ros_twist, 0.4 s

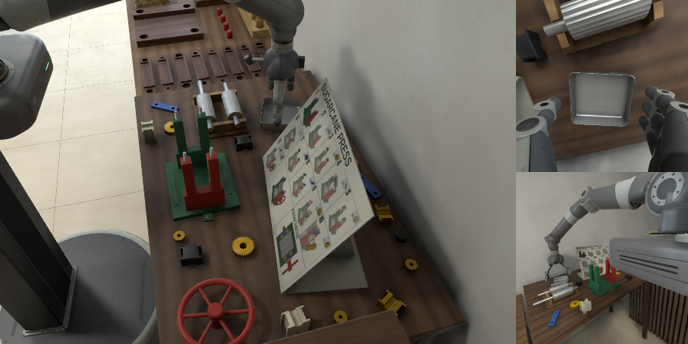R 728 227 69, 0 0 -100, 24 97 0, 144, tips 0 -85 176, 30 83 178, 0 83 178, -30 83 178. Base. Camera 515 -780 845, 10 68 -73, 99 -14 0

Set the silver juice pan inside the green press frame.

twist: {linear: {x: 0.002, y: -0.003, z: -0.045}, angular: {x: 0.00, y: 0.00, z: 0.00}}
gripper: {position: 0.144}
thumb: {thumb_x: 0.000, thumb_y: 0.000, thumb_z: 0.000}
index: {index_x: 0.000, index_y: 0.000, index_z: 0.000}
middle: {middle_x: 0.000, middle_y: 0.000, middle_z: 0.000}
ring: {ring_x: 0.000, ring_y: 0.000, ring_z: 0.000}
cmd_vel: {linear: {x: 0.000, y: 0.000}, angular: {z: 0.000}}
